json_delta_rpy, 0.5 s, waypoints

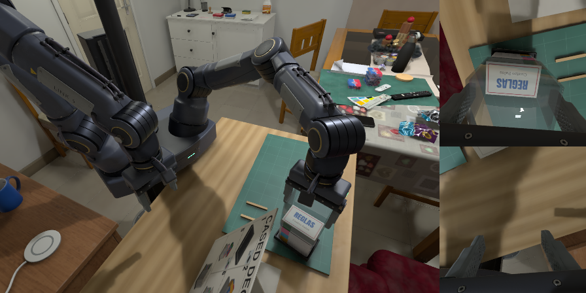R 352 -149 178, 0 0 -100, 10 -99 0, 72. L 627 86 167, 0 0 -100, -99 -10 0, 95. Base. Camera 725 -254 647, -57 48 -67, 67 74 -5

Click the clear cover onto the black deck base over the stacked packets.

{"right": {"position": {"x": 0.3, "y": 0.3, "z": 0.0}, "rotation": {"roll": 0.5, "pitch": -0.1, "yaw": 0.0}}, "left": {"position": {"x": 0.0, "y": 0.0, "z": -60.0}, "grip": 0.74}, "base": {"forward": 0.3, "left": -0.2, "turn_left": 0.0}}
